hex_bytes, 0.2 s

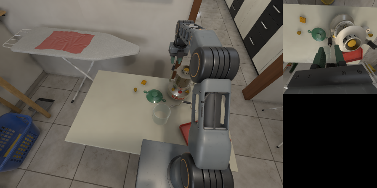R 200 520 592, 0 100 -1, 100 1 5, 28. Base. Camera 812, 0 83 56, 100 0 0

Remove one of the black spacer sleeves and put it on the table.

80680D8968017FD81DB28800800800
